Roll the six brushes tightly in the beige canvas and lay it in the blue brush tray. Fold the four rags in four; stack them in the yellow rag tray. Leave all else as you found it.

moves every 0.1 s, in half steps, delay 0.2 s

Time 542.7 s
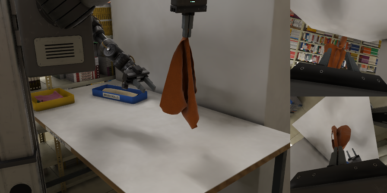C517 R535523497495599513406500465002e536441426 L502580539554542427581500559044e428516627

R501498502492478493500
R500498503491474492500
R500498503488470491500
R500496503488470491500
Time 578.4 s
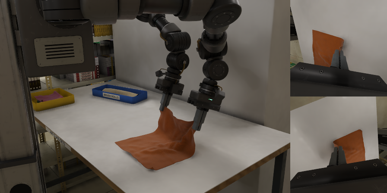C517 R542603479469594485416465459002e547497442 L516603532468594485584535541002e503497576

R531536517502500496500e486546524 L533536517502500496500e501538489
R529534515e482542526 L529534515e502536483
R524526512 L523526510
R519520508 L517522509502500499500
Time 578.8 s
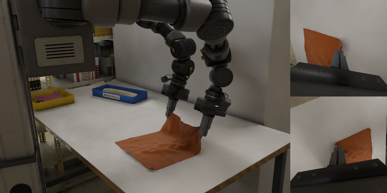C517 R548610482470594486415467459002e545506448 L522610535470594485585534541002e503503573

R513514507500500497500 L515514506
R513514507502500496500 L513514507502500496500
R513516507502500496500 L515516509
R518520507502500496500 L517520509502500496500
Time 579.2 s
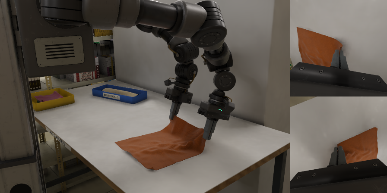C517 R552614484471595486415468459002e542511452 L526614537470594486585533541002e504507570

R519522511504500495500e485528517 L519520508504500495500e498524494
R521520511502500493500e483528513 L519520508504500492500
R520522510504500492500 L519522508504500492500
R520522510504500492500 L520524510504500492500
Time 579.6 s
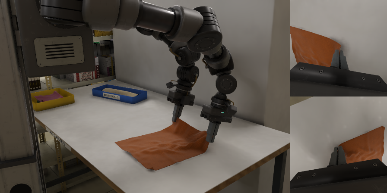C517 R555618486474596488414471458002e539514455 L529618538474596487586529542002e504510568

R519524508504500492500 L520522510504500492500
R519522508504500492500 L517522509504500492500
R516518508504500492500 L516520508502500493500
R512514506504500495513 L511514504502500496513
